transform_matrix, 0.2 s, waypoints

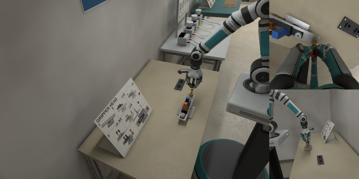R 419 51 162, 0 0 -100, -38 -93 0, 15, tips 0 -15 146, 15 -4 146, 10 13 146, -9 13 146, -15 -5 146. Base. Camera 115 1068 1004, 49 -59 -64, -82 -57 -9
matrix: 0.926 -0.379 0.000 0.419 -0.379 -0.926 -0.002 0.051 0.001 0.002 -1.000 0.162; gripper: 0.015; thumb: 0.000 -0.015 0.146; index: 0.015 -0.004 0.146; middle: 0.010 0.013 0.146; ring: -0.009 0.013 0.146; little: -0.015 -0.005 0.146
base: 0.000 0.000 0.000

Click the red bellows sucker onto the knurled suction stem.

matrix: 0.925 -0.379 0.003 0.418 -0.379 -0.925 0.003 0.051 0.002 -0.004 -1.000 0.157; gripper: 0.000; thumb: 0.000 -0.007 0.142; index: 0.005 -0.002 0.141; middle: 0.001 0.004 0.140; ring: -0.001 0.002 0.139; little: -0.005 0.001 0.140
